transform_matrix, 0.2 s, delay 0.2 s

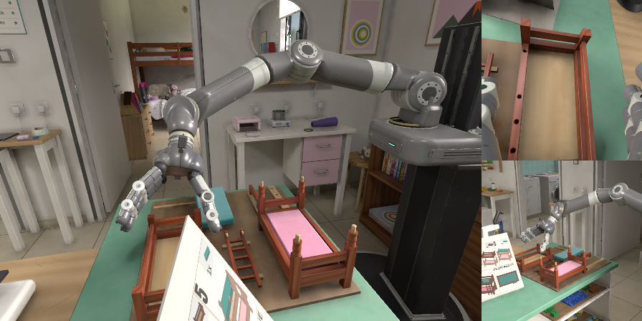R 777 377 130, 1 76 -65, 97 15 19, 151, tips 0 -88 178, 30 92 177, 0 86 179, -30 92 177. Base. Camera 639 842 438, -1 -93 -36, -100 2 -2
matrix: -0.236 0.972 0.009 0.777 0.634 0.147 0.759 0.377 0.737 0.185 -0.651 0.130; gripper: 0.151; thumb: 0.000 -0.088 0.178; index: 0.030 0.092 0.177; middle: 0.000 0.086 0.179; ring: -0.030 0.092 0.177
base: 0.000 0.000 0.000

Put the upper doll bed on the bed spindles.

matrix: -0.236 0.972 0.010 0.776 0.634 0.146 0.759 0.381 0.737 0.185 -0.651 0.124; gripper: 0.150; thumb: 0.000 -0.089 0.176; index: 0.030 0.085 0.178; middle: 0.000 0.086 0.178; ring: -0.030 0.086 0.178
